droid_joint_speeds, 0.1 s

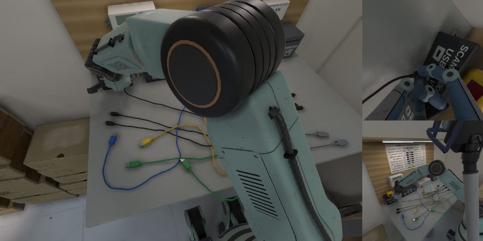R joints -31 28 85 -39 33 66, 596 283 884, 54 2 -84, 83 -14 53, 19, tips 0 28 101, 9 -6 140, -12 -2 143. Torso joints 133. Base. Head -15 56. Camera 54 190 1371, 54 -14 -83, -26 -97 0

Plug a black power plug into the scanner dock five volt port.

[-0.20, 0.26, -0.44, -0.39, 0.77, -0.02, 0.97, 0.000, 0.000, 0.000, 0.000, 0.000, 0.000, 0.000, 0.000, 0.000, 0.000, 0.000, 0.000, 0.00, 0.00, 0.00]
